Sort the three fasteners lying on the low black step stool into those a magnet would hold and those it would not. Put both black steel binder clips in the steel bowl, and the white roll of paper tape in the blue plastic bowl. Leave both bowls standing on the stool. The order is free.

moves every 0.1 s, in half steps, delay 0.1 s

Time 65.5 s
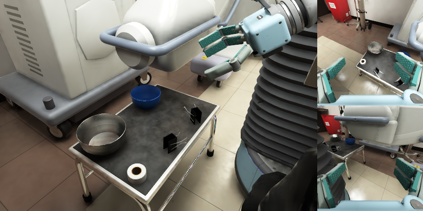C537 R633589465405528513513497599120e706523429 L523550348417555511513500599120e608522293

hold
R500504500 L500504500
R500516500e500518500 L500518500e500518500
R500534500e503534499 L500534500e498536499
R500548500e500548500 L500546500e500546500
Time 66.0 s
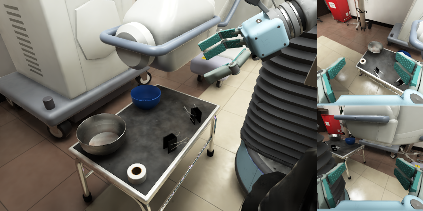C537 R633593465405527513513497599120e706527429 L523554348417555511513500599120e608525294

R500554500e492550502 L500552500e505546503
R500550500e492548502 L500550500e505544503
R500542500e500542500 L500544500e500542500
R500536500e504538501 L500536500e498538499
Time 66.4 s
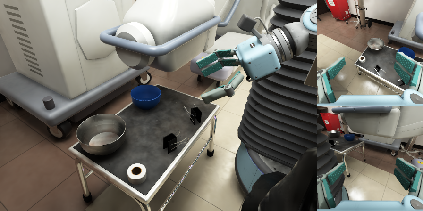C537 R633603465405527513513497599120e704535429 L523564348417555511513500599120e609533294

R500538500e503538499 L500538500e498538499
R500538500e503538499 L500538500e498538499
R500530500e508534498 L500530500e495538497
R500518500e513522499 L500516500e493528496
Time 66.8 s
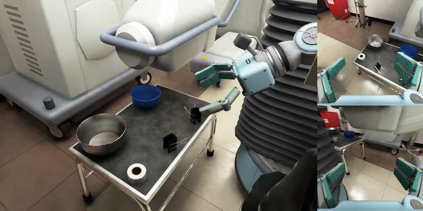C537 R633611465405527513513497599120e705546429 L523573348417555511513500599120e608544294

L500504500
hold
hold
hold
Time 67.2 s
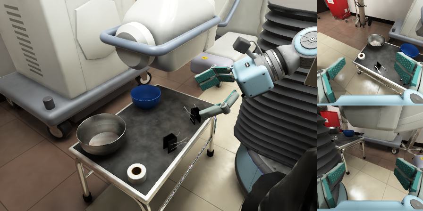C537 R633612465405528513513497599120e706547429 L523573348417555511513500599120e608545293

R500500500 L500504500
L498518499502508501500
L496534499503516502500
L492550497507524504500
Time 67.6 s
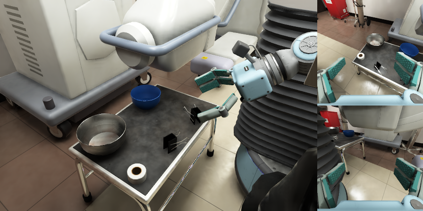C537 R633612465405527513513497599120e706547429 L523577348417554516519499598120e607543290

L491562496508530506481
L489568498507534507500
L487572501506536506461
L484572509505536503500
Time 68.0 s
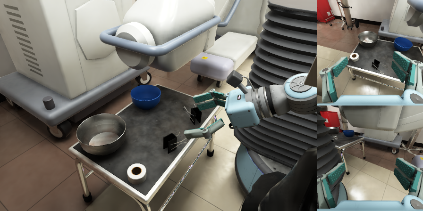C537 R633612465405527513513497599120e706547429 L520589347420548535538496592103e605539286

L482568512504534501470
L480560515503530499500
L480554518499528497482
L483546515496522495500
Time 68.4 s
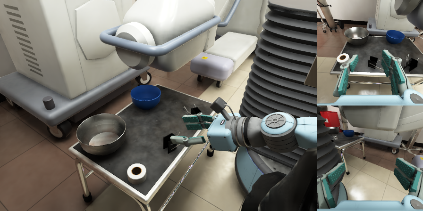C537 R633612465405528513513497599120e706547429 L516603352430546554559494581061e599543291

L488540511494518494500
L494524506
hold
hold
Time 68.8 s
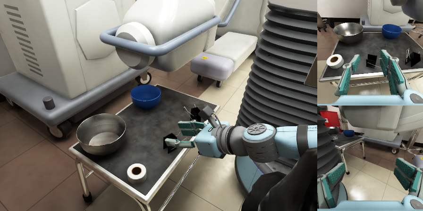C537 R633612465405528513513497599120e706547429 L514609354437548560567495574055e594547296

hold
L493512510496506499500
L488526521492512497500
L483530525489512495500
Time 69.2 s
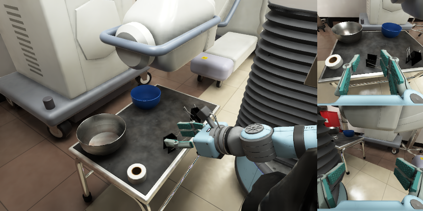C537 R633612465405527513513497599120e706547429 L513611356439550561569496572055e593547297

L481530521487512494500
L485526514490510493500
L491520510492508494470
L494510506
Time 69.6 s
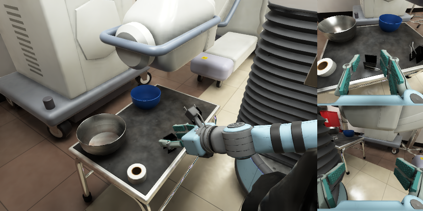C537 R633612465405528513513497599120e706547429 L509617361446557562575498566053e586551306

L497504501
hold
hold
L492488497504494505500
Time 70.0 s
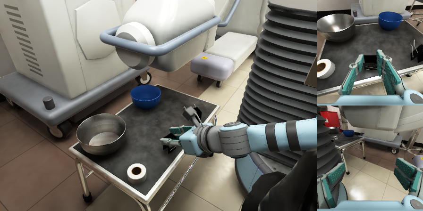C537 R633612465405527513513497599120e706547429 L509618361447558562575499566033e586551306

L483474496509488508500
L471460497513482513500
L462454496515476517500
L452454496515470517500
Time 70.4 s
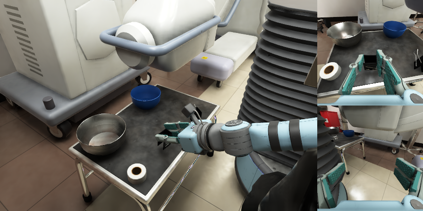C537 R633612465405527513513497599120e706547429 L504612360437550560569499573033e587550305

L445456496512466515500
L441460499507464512500
L434462501505464511500
L427468504502464504500
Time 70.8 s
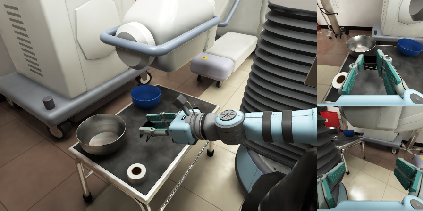C537 R633612465405527513513497599120e706547429 L490602359418537543546499589033e585552311

L425474507499464497500
L428484510498468492500
L431492509500472490500
L441502508501478488500
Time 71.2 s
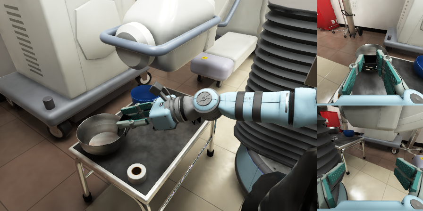C537 R633612465405528513513497599120e706547429 L474598361412541523524497597033e575553323

L456512509501484488500
L475510505
L492502502499498497500
hold
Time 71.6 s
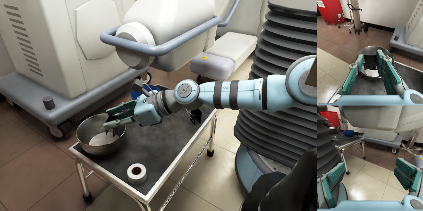C537 R633612465405528513513497599120e706547429 L468600362413545517517496598033e569551329

hold
L486512500501496496500
L474526499500490490500
L474540502498490484500
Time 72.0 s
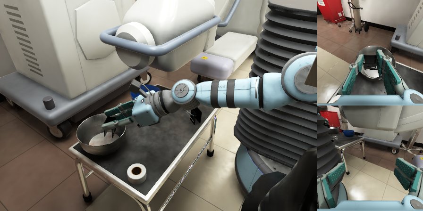C537 R633612465405527513513497599120e706547429 L465602362414548514514496599033e565550333

L482546505498490482500
L493544507500492483500
L500536507500494483500
L503526507499496487500
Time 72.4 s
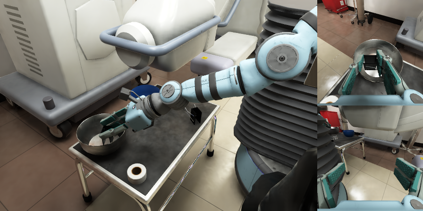C537 R633612465405528513513497599120e706547429 L463611363419558509508495600033e557544343

L502516504500498490513
L502508501
L500504500
hold
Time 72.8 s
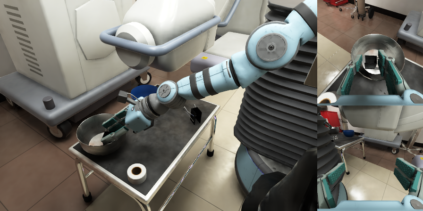C537 R633612465405527513513497599120e706547429 L463613363422562508507495600046e554541346

hold
hold
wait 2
L502492501501498503500
L506484502500498507500
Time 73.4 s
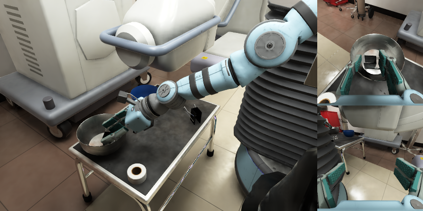C537 R633612465405527513513497599120e706547429 L463613364422561508506495600046e555542345

L515472496500498510500
L525464485499496512504
L535464470499496509500
L542470456498498506515
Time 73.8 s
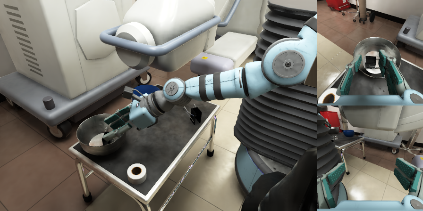C537 R633612465405527513513497599120e706547429 L467607362418557506504496600050e566550335

L551482438
L552496427498502503512
L550512430
L541526443497502501505
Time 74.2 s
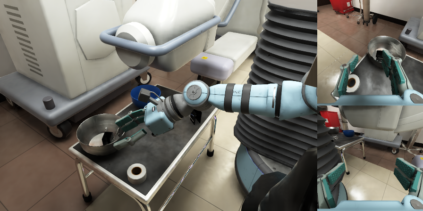C537 R633612465405527513513497599120e706547429 L478605348417555505505497600070e577553318

L533532455497502501500
L524532468497502501500
L513520485
hold
